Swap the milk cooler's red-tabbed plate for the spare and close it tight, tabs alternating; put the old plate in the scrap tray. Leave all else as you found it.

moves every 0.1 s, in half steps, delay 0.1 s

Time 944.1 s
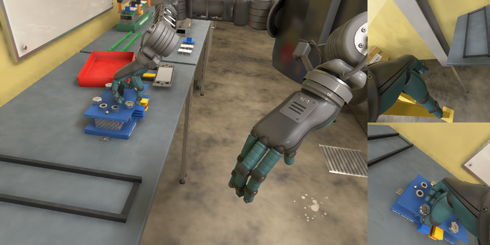C534 R464608440500600499403500526038t515520625i524573625m506573625r490540566e496555525 L539576331501600500585499553096t515512623i521394624m504394625r488393622e633570310

R500520504
R500522504e499502494
R498518502e500500498
Rt500502500m501500500
R498512500t500505500i500496501m501496501
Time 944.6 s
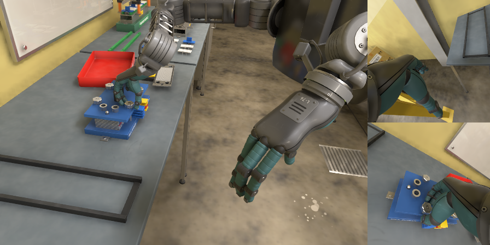C534 R465611440499600500414499551035t515521625i524573625m506570625r490540566e494557518 L539576331501600500585499552096t515512623i521394624m504394625r488393622e633570310

Rt500506500
R500512498500498496500t500502500i500496501m500496501
R502512498t500501499i500495500m500495500
Ri501494500m500495500
Ri501494500m500494500
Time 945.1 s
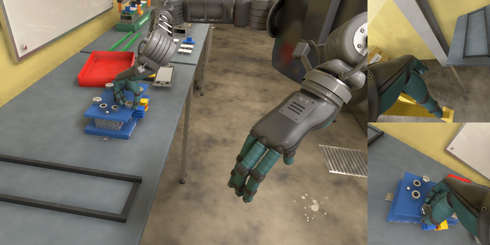C534 R464611440498600500414499551030t515521625i523569626m506564626r490540566e494557518 L539576331501600500585499552096t515512623i521394624m504394625r488393622e633570310

Ri500494500m500495500
Rt500502500i500493500m500494500
Ri500493500m500494500
Ri500492499m500500499
Ri500491499
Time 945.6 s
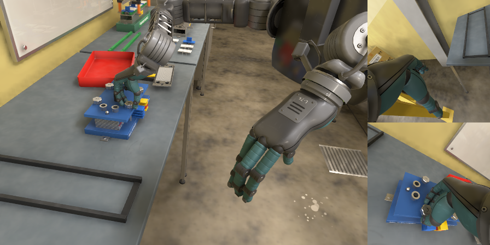C534 R463611440498600500414499551026t514519625i524563627m506557626r490540566e494557518 L538576332500600500585500552096t515512623i521394624m504394625r488393622e633570310

Ri500491499
hold
Rt501509499i499496498m500497499
Rt502519496i498493496m500494497r500500497
Rt503527493i497489495m499490496
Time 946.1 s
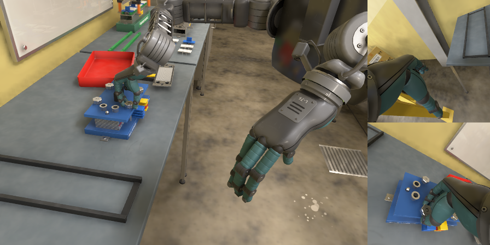C534 R463611440499600500414499551024t514519625i525558627m506558625r490540566e494557518 L538576332500600500585500552096t515512623i521394624m504394625r488393622e633570310

Rt503527493i497487495m499490495r500500497
Rm499489495r500500497
hold
Rr500500497
Rr500501497
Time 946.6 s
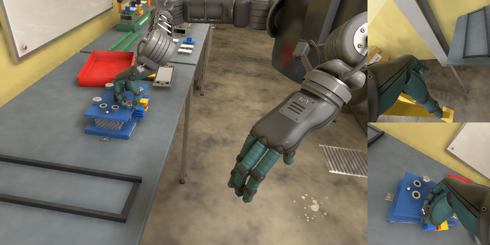C534 R464611440499600500414499551021t514522625i525558626m506557625r490541561e494557518 L539576331500600500585500553096t515512623i521394624m504394625r488393622e633570310

R508512499500488496500t503532490i496483494m499487494
R508512499500474496500t504533489i496483493m499486493r500501497
R508512499500448496500i496482493
R508512499500418496500t502533489r500501498
R508512499500400496500e538488586
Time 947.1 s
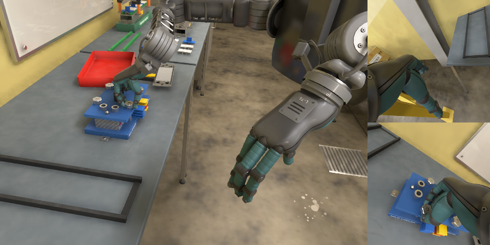C534 R464611440499600500404499527020t516522625i524559626m504556624r490542557e495557523 L538576331500600500585500552096t515512623i521394624m504394625r487393622e633570310

R510512501500394498500e544486585
R510512501500396498500e543486575
R510512503500398496500
R511512505500404496500t499532489r500501499
R509512507498412498500
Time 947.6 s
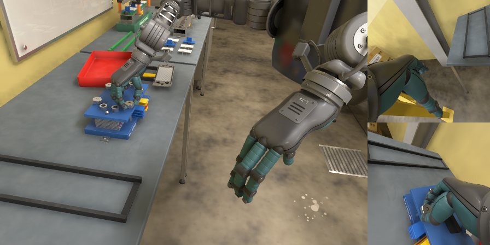C534 R463611439499600500420500440020t517523624i524560626m504556625r490543556e505553541 L538576331500600500585500553096t515512623i521394624m504394625r488393622e633570310

R509512507500418498500
R507512507500422498500
R507512505500422498500t496529490m502487493
R509512505502420498500t501526491
R509512507502416500500
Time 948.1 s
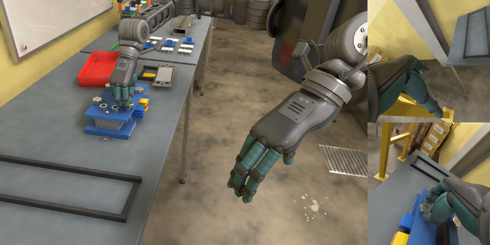C534 R463611439499600499479499402017t512527623i525563627m505556624r490543556e507553544 L538576331500600500585500553096t515512623i521394624m504394625r488393622e633570310

R509512509502410500500i495476490e471506457
R507512511502404500500e465506444
R507510511502400500500t504525491i496478491e459510428
R506510513502396500500e460510420
R502510516502398500500t505522493i496481493m499489494
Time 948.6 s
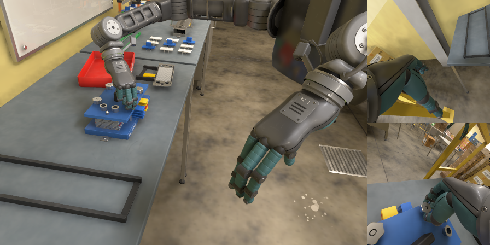C534 R464611438500600499559499419017t510527623i526561627m507557625r490543556e499555531 L539576331501600500585500553096t515512623i521394624m504394625r488393622e633570310

R500508516502428500500t503509498i496493498m499495498
Rt502498500i498502500m500499500
R498510514504528502500t502497500i499503500m500502500
R498510514504580502500t502495500i499504499m501503499
R498508514502606502500t503490501i500511499m500511500r500498504
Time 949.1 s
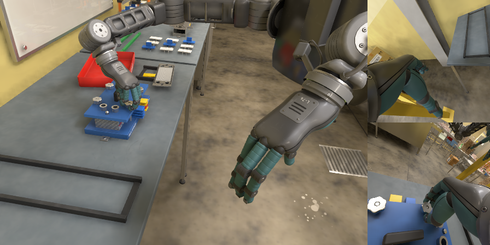C534 R465611438500600500576500436023t510525623i525565627m507562625r490543556e495557521 L539576331501600500585500552096t515512623i521394624m504394625r488393622e633570310

R497508510502612500500t504493501i499510498m499511500r500497506e545484589
R498508504500604500500t503499501i499506499m499509500r500498507e541480572
R500508502500592500500t503503501i499499500m499506501r500499506
R500508500500584500500t503507500i499497500m499501501r500500505
R496508500498580502500t504518497i497491499m499492499r500500501
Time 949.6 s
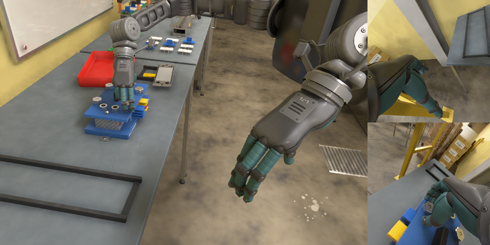C534 R466611440501600501496501400039t512520624i526574626m506574624r490541564e505553541 L539576331501600500585499552096t515512623i521394624m504394625r488393622e633570310

R490508503500578502500t505528492i496487497m499485497r500500497
R487510506502578502500t505528491i495487496m500484496r500500497
R481508508502582504500t502516495i495491498m500489498r500500497
R478506515502584504500t500506499i496497500m500494500r500500497
R474506521504590502500t497491503i498506502m500499502
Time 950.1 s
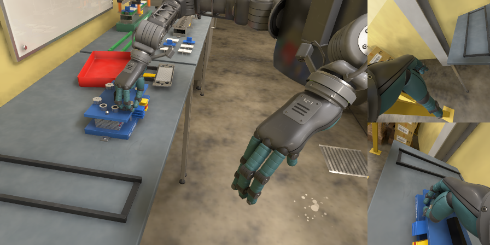C534 R467612437501600499433500426007t522541620i524560623m506566623r490541562e507553544 L540576330501600500585499553096t515512623i521394624m504394625r488393622e633570310

R482508522506600499500t493485504i501509502m499502502r500501497
R483510524506610499500r500501499
R481512528506616499500r500500502e456510421
R487514526506618497500t499504501i500497501m497499500r500499508
R499510508504616498500t499501500m499501501
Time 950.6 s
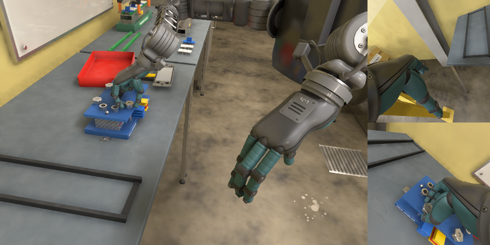C534 R464611440499600499400499508029t516524624i524568625m506567624r490541560e499555532 L538576332500600500585499552096t515512623i521394624m504394625r488393622e633570310

R504510500504606498500i500497501
R503510506504566498500i500495500r500500501
Ri499495500
Ri499495500
Rt500504499i499500500m500499500
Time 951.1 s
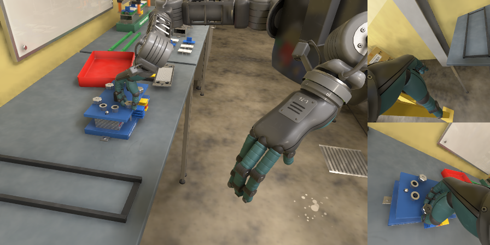C534 R464611439499600499422500563027t515522625i524561625m506568625r490540566e493559515 L539576331501600500585499552096t515512623i521394624m504394625r488393622e633570310

R504510502502490498500t501517496i499495498m500494498r500500498
R504510502502450496500t502527492i498490496m500489496r500500497e511490539
R504510503500410496500t502531490i498487495m500488495e523478578
R504508503498390498500t501528491m500492497r500500497
R505508505500384498500r500500497
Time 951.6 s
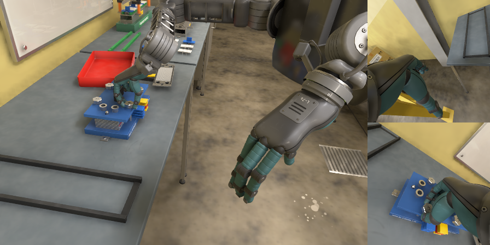C534 R464611439499600500403500525021t516525624i523561625m506562623r490540563e495556522 L539576331501600500585499553096t515512623i521394624m504394625r488393622e633570310

R505508505500384498500
R505508505500388498500i498487496r500501497
R503506506498398498500e539488558
R503508506498408498500t499525492r500501497
R503508506498414498500
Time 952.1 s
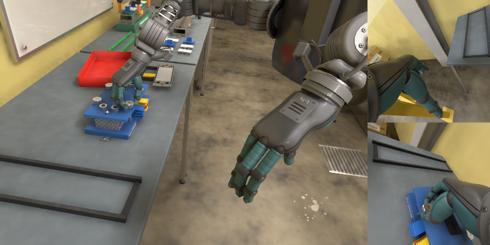C534 R464611439500600500425500434020t518527624i524564626m506562624r490541559e506554542 L539576331500600500585500552096t515512623i521394624m504394625r488393622e633570310

R502508502500418500500
R502508502500422500500t496522492i496480493m501495497r500501498
R502508502500422498500t495522492
R500506502500418498500i497484495m500492497
R498506504500414500500t500522493r500501499e473504463
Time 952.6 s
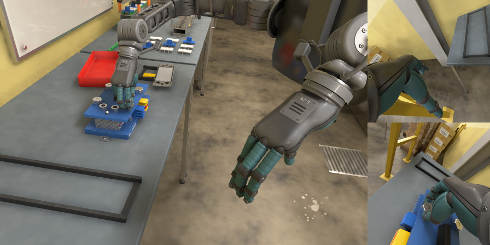C534 R465611439500600500487500401021t514528624i524564626m506564624r490542556e507554544 L539576331501600500585499553096t515512623i521394624m504394625r488393622e633570310

R498506504500406502500i497483494
R498506504500396502500
R497506504500388500500
R496504502500388500500t502519494i497484494e456510403
R496504502500418500500t501509498i499493498m500496499
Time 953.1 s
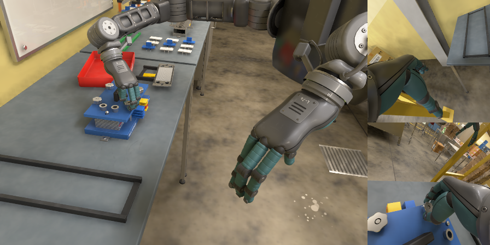C534 R465611439500600500570500429021t513529624i524564626m506565624r490543555e498557528 L539576331501600500585499553096t515512623i521394624m504394625r488393622e633570310

R497504504500462500500t500499500i500501500m500501500
R498506504500520502500t500497500i500503500m500503500
R498506504502574502500t500495500i500504500m500504500
R498504504502604502500t502494500i499507499m500506500r500498503e539486590
R500504504500612500500t503493500m500506500r500499505
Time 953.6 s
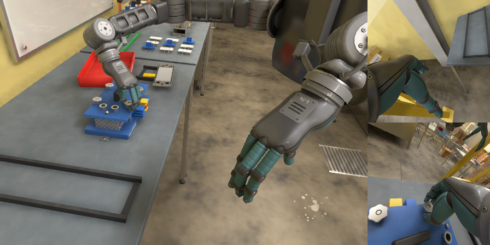C534 R465611439500600501564501423028t511526623i525569626m506569625r490543555e496557525 L539576331501600500585499552096t515512623i521394624m504394625r488393622e633570310

R500504502498604500500t504495501m501506501r500499505
R502504500498592500500t503497501i499500500m501504501r500498508
R500504500498584500500t502507500i499496500m500499501
R496504500498582502500t502518497i498491499m499493499r500499502
R490506501500580502500t503526493i497488497m499488497r500500497
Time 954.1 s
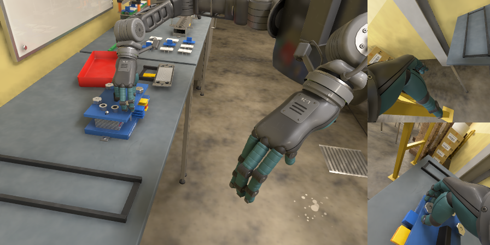C534 R466611439501600501484501401035t514522624i526571625m507574624r490540565e506554542 L539576331501600500585499553096t515512623i521394624m504394625r488393622e633570310

R486506504502580502500t503522493i496488497m500488497r500500497
R483504508502582502500t501512497i496493499m500493499r500500497
R477504513502584504500t499502500i496499500m500497501r500500497
R476504517504588504500t497489503i498507502m500501502
R484506516504598502500t495489503m499503502r500501498
